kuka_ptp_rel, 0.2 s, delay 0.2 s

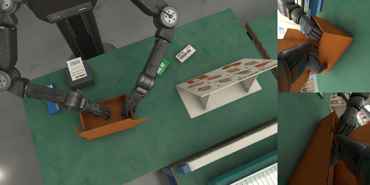R joints 46 33 -73 92 51 -42 -21, 511 -44 815, 27 -6 -96, 29 96 2, 40, tips 11 14 104, 18 67 105, 3 65 105, -10 66 102, -23 67 92. L joints 55 39 -80 85 84 -28 -72, 565 93 842, 54 -6 -84, 7 100 -3, 16, tips 8 -28 102, 16 -57 104, 3 -56 104, -10 -55 103, -23 -56 92. Torso joints 763. Base. Camera 801 36 1927, -28 12 -95, 38 93 0

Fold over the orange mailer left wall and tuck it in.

R: GRIP(25.1)
L: PTP_REL {A1 -0.72, A2 -0.02, A3 1.00, A4 -0.35, A5 1.56, A6 -0.23, A7 -1.79}
L: GRIP(0.5)
